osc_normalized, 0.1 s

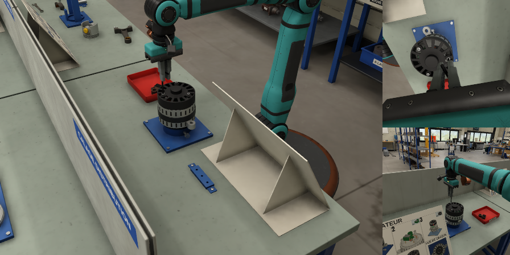R 530 105 252, 0 -1 -100, 96 27 0, 8. Base. Camera 765 1187 894, -23 -76 -61, -96 29 -1

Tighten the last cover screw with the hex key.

[-0.009, 0.010, -0.001, -0.037, -0.018, 0.088, 1.00, 0.000, 0.000, 0.000]
